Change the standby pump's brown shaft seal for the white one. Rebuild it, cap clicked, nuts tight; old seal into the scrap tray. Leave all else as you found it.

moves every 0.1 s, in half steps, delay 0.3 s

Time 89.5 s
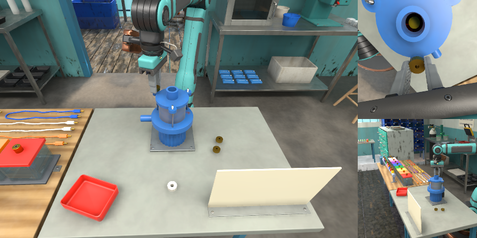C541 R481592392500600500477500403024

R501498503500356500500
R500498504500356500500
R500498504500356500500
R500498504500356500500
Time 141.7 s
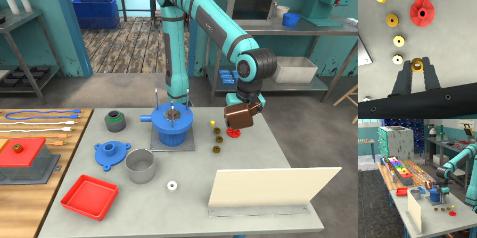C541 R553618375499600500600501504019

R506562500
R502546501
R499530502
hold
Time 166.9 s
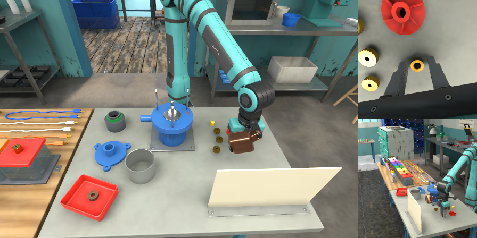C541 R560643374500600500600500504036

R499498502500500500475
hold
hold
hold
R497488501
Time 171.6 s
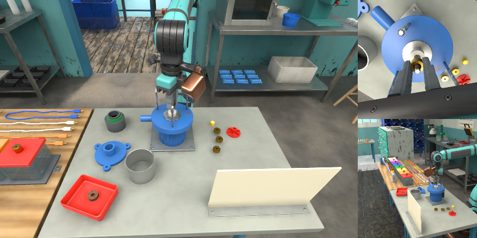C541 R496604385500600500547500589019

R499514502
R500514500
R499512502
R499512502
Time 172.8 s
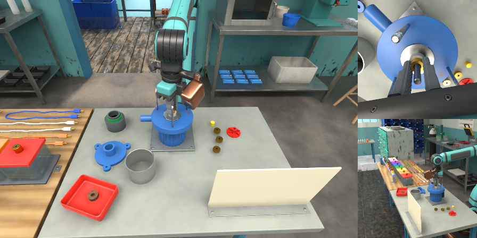C541 R496610385500600500547500589023

R502480501
R501458503500502500500
R499422502500516500500
R499394502500530500500
R504380502500540500500
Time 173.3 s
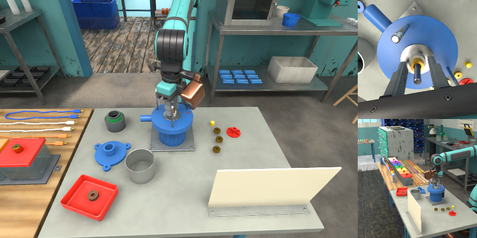C541 R496609385500600500547500589036

R514386503500542500500
R538408507500540500500
R565434511500540500500
R597464516500544500500
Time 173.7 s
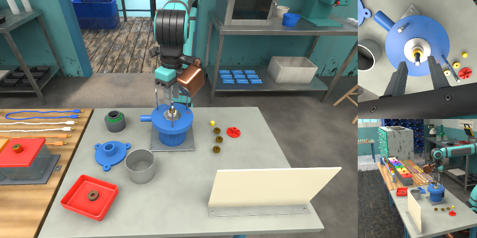C541 R496595385500600500557500582036

R620490519500548500500
R634516520500552500500
R641536521500554500500
R642554522501556498500
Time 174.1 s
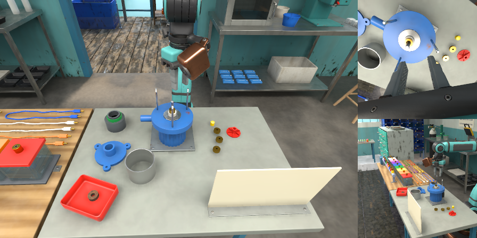C541 R504583386500600500574500567036

R644572522499558497500
R640590523499560497500
R632604522499560497500
R620620519501550498500
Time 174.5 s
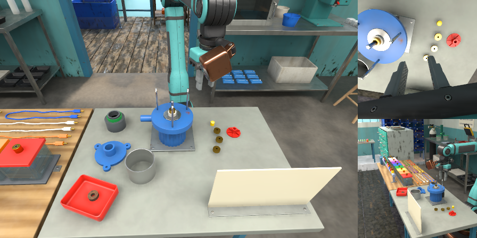C541 R522586388499600500588501547036

R603634517501536498500
R583642514501520498500
R562642512
R539624510
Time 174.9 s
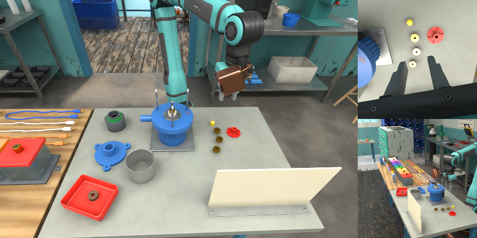C541 R546602392499600500599501513036

R523600507
R511566505
hold
hold
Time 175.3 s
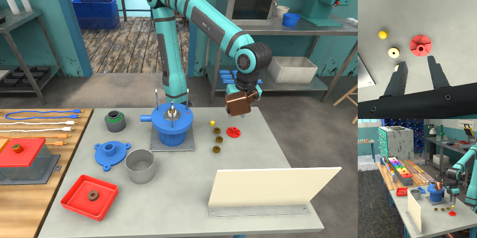C541 R558624393499600500600501504036

hold
hold
hold
R500508500
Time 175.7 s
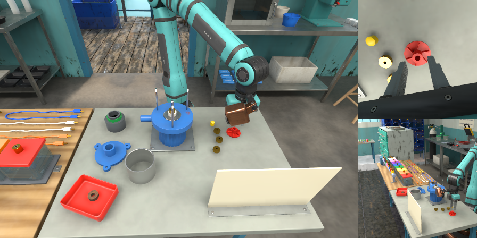C541 R559632394500600500600500504036

R498518499
R498530499
R500536500
R499534502
R499530502
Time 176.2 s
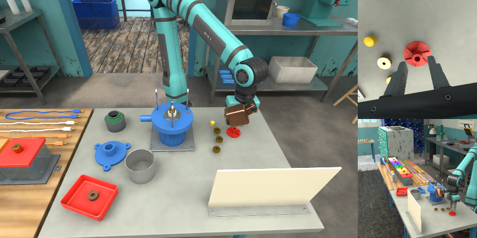C541 R559634394500600500600500504036

R499518502
hold
hold
hold
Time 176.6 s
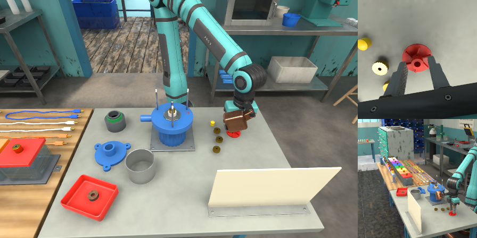C541 R559640393500600500600500504036

hold
R499498502500500500474
hold
hold
hold
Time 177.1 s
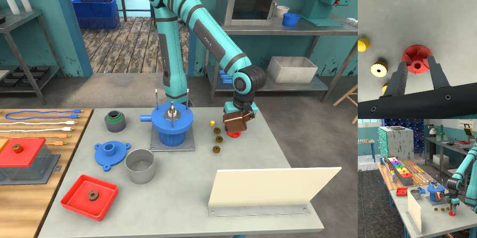C541 R559640393500600500600500504036

R499490502
R499474502
R497444501
R494412500
R487384499
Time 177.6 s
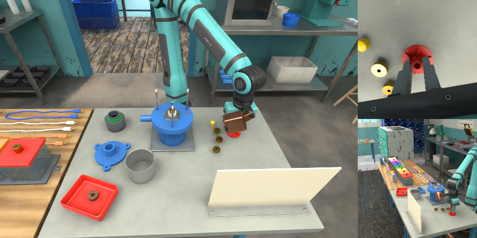C541 R559640394500600500600500504020

R477366499
R467358497
R452356495
R438362494
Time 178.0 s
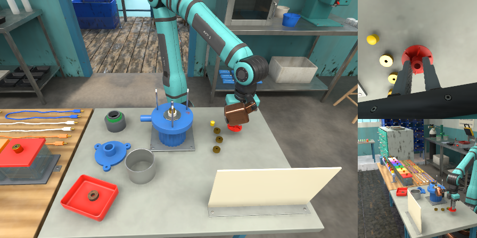C541 R558629393500600500600500504020

R424368490
R409378491
R397390488
R382404486
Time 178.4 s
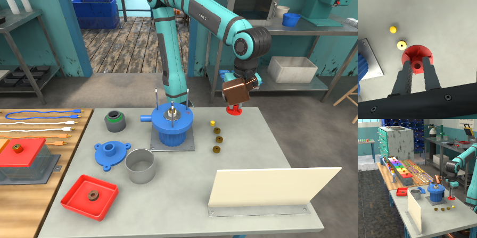C541 R552607392500600500600500504020

R372420484
R364438483
R361456482
R359476481
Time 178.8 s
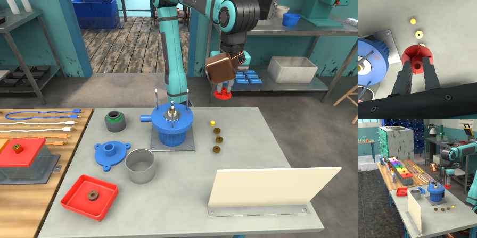C541 R537589390501600500600499504020

R359500481
R372524484
R397548488
R428562492
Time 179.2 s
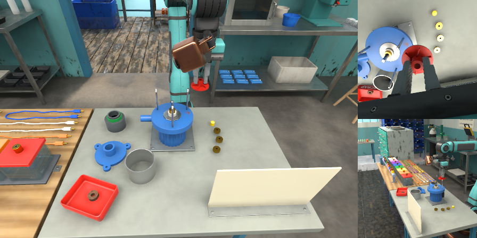C541 R515581388501600500600499504020

R458564496
R481550499
R494532500
hold
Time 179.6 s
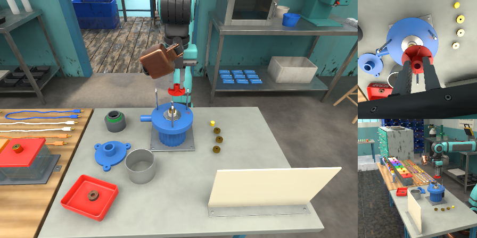C541 R498586385501600500600499504020

hold
hold
hold
hold
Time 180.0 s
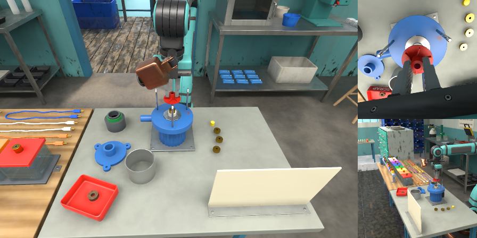C541 R496593385500600500600500504020

R499502502
R499506502
R501510503
R501512503
R501512503
R499512502
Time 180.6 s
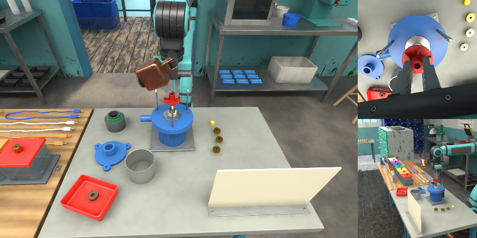C541 R495593385500600500600500504020

R500514500
R500514500
R499514502
R499512502
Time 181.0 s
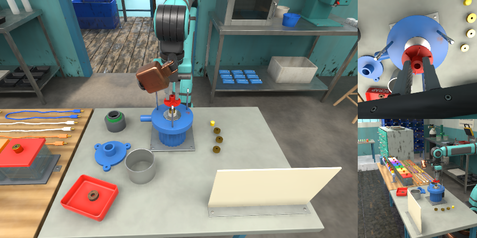C541 R496595385500600500600500504020

R499512502
R499512502
R499514502
R501514503
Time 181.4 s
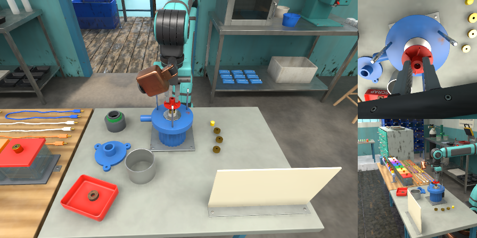C541 R496598385500600500600500504020

R501514503
R501512503
R499512502
R499512502
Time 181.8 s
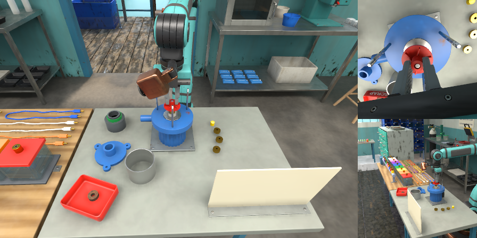C541 R496600385500600500600500504020

hold
hold
hold
hold
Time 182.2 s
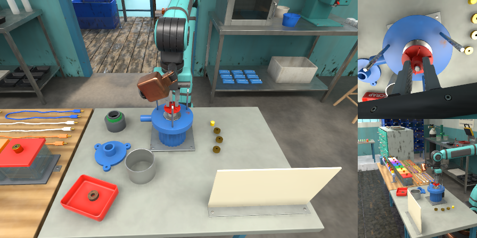C541 R496603385500600500600500504020

R500500500500500500515
hold
hold
R499496502
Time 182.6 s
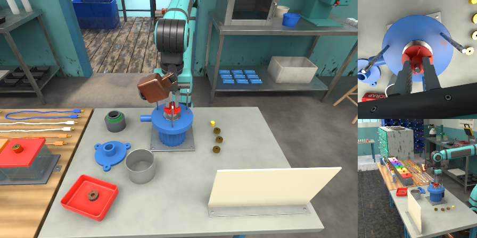C541 R496603385500600500600500504020

R501480503
R501462503
R501432503
R505412504
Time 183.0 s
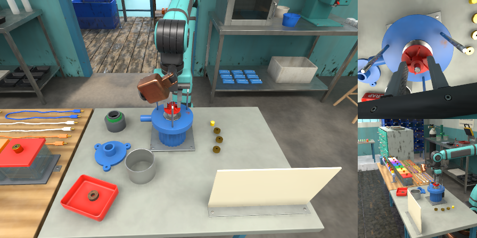C541 R496603385500600500600500504035

R518404509
R537412520500500500497
R568436534
R594462549
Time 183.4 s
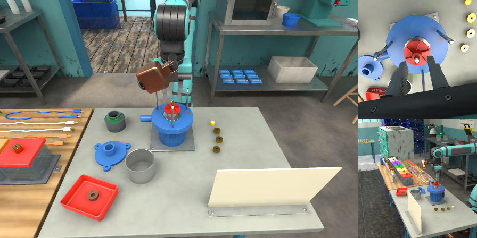C541 R496593385500600500600500504035

R612496559
R619526562
R618560559
R613586557
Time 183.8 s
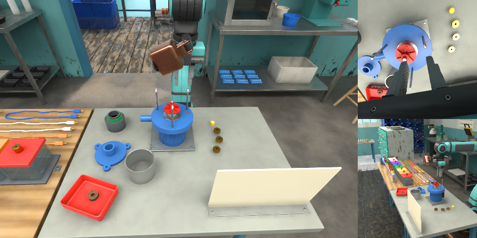C541 R504584389499600500600501504032

R601610550
R586628544
R570642535
R553650528
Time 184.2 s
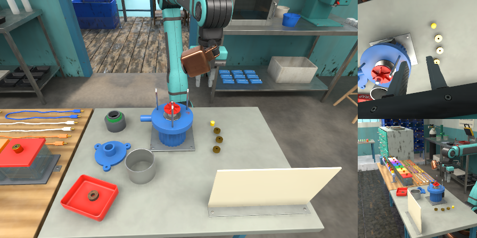C541 R523590398499600500600501504032

R539648520
R524638514
R515612511
R508584506
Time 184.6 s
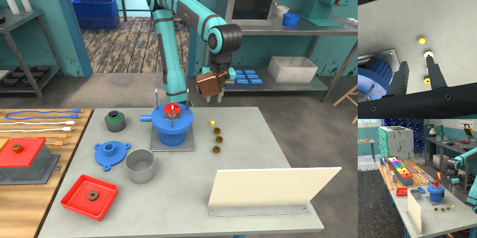C541 R536614404499600500600501504032

R505550504
hold
hold
R500502500
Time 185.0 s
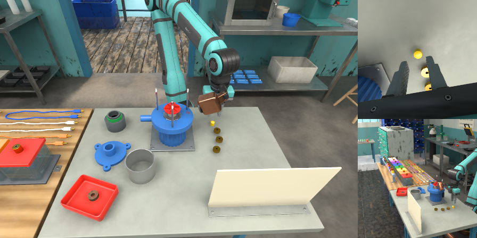C541 R538632405500600500600500504032

R500500500
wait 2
R500510500
R500522500
R500536500
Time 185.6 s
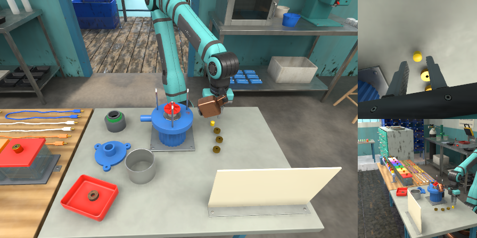C541 R538634406500600500600500504032

R500542500
R500542500
R499536502
R499524502
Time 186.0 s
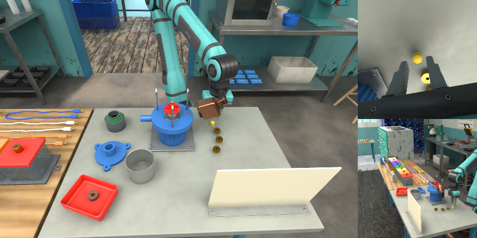C541 R538637405500600500600500504032

hold
hold
hold
hold
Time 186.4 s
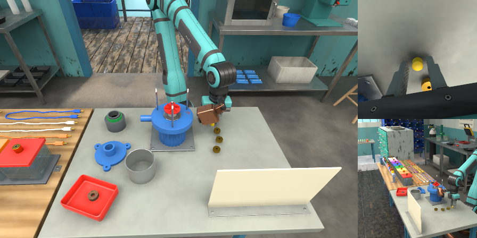C541 R538643405500600500600500504032

R500498500498500499476
hold
hold
R500498500500500500500
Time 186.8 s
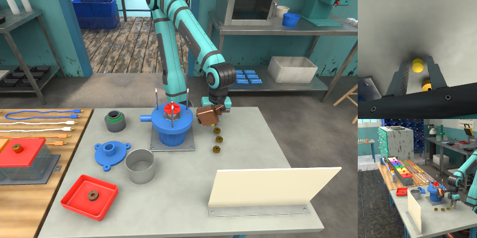C541 R538644405500600500600500504030

R502496501
R500480500
R499460502
R497424501
R496394498
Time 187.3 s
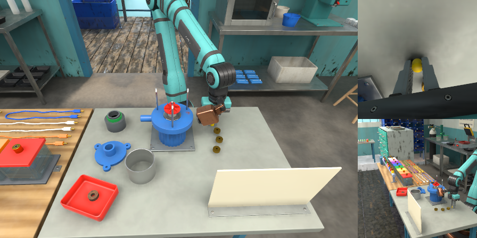C541 R538643405500600500600500504017

R491368496
R485354494
R476348490
R469346487
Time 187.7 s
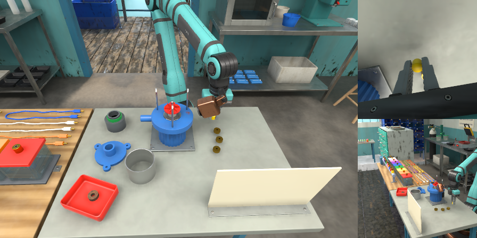C541 R538632405500600500600500504017

R456350480
R444356473
R428368466
R413382458
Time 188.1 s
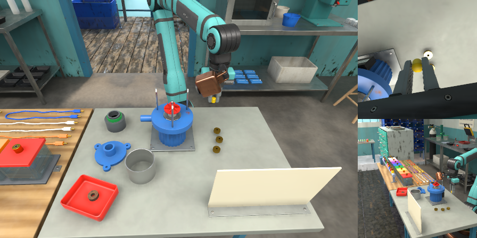C541 R534608403501600500600499504017

R397406451
R386430445
R379468442
R377502441
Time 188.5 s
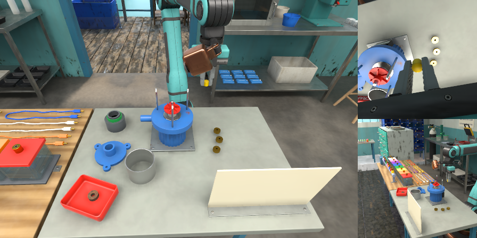C541 R523588398501600500600499504017

R391542449
R415570461
R444578477
R470570490
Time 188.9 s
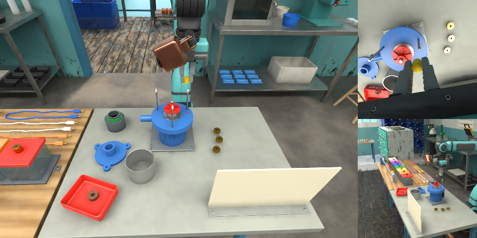C541 R505582389501600500600499504017

R486548497
hold
hold
hold
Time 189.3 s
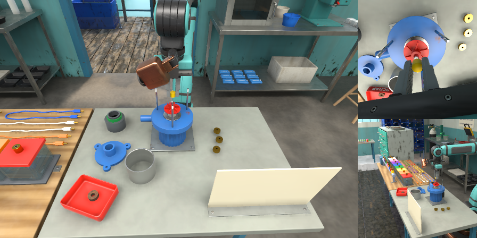C541 R496594385500600500600500504017

hold
R499500502
R499504502
R499508502
R501512503
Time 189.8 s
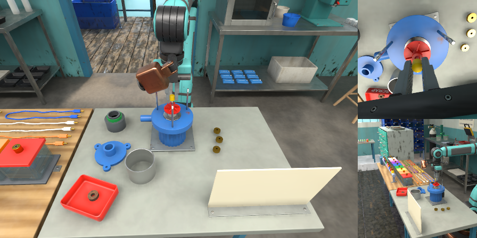C541 R496596385500600500600500504017

R501512503
R501514503
R499514502
R499514502
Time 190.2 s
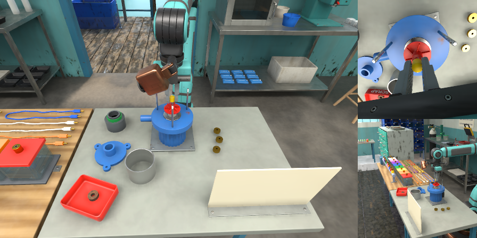C541 R495597385500600500600500504017

R499514502
R499514502
R499514502
R499520502
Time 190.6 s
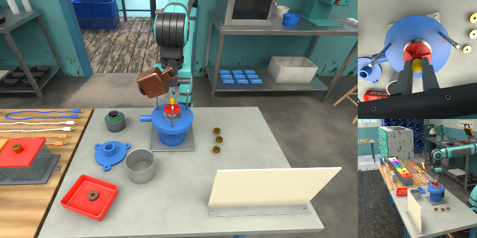C541 R496600385500600500600500504017

R499524502
R499524502
hold
hold
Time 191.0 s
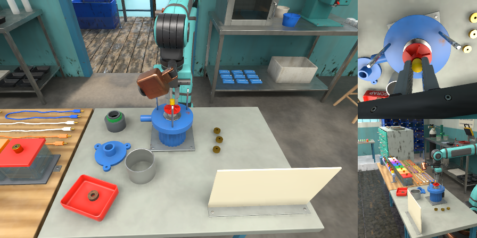C541 R496600385500600499600500504017

hold
R499514502
R499506502
R499500502
R499494502
hold
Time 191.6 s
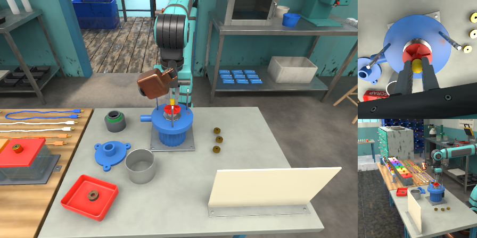C541 R496601385500600499600500504017

R499492502
hold
hold
R499498502
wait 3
R499496502500500500515
R499494502
hold
R499492502
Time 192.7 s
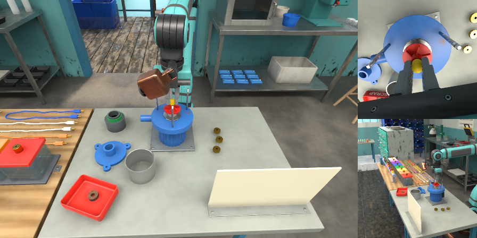C541 R496600385500600500600500504017

R499480502
R499462502
R498436504
R492416503
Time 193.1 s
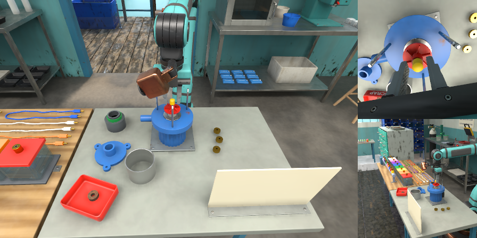C541 R496600385500600500600500504032

R473412508
R448420516500500500540
R414442525500500500540
R387462534502500501540
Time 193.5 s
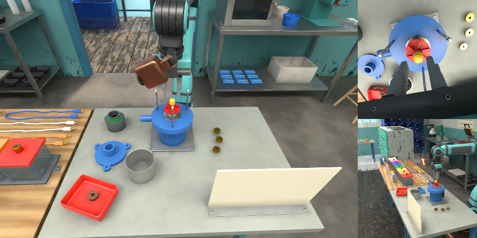C541 R495590385500600499600500504032

R366488538502500501539
R356508540
R353532541
R353550543
